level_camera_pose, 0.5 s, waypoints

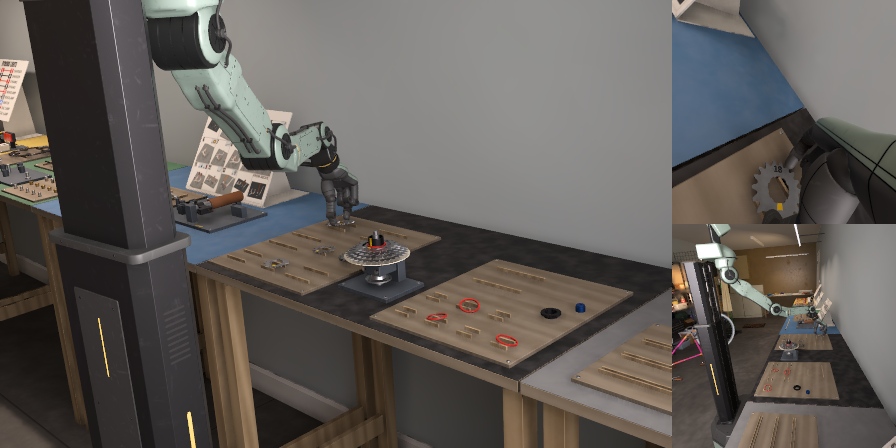R -42 672 2236, 4 99 -16, 44 13 89, 39, tips 20 17 142, 20 96 143, 8 52 77, -13 50 69. Base. Camera 691, -2 29 96, 100 8 0
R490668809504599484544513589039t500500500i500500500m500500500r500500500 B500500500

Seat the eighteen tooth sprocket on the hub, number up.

R489665809504598483544513589023t500507499i501492499m500501499r500501499
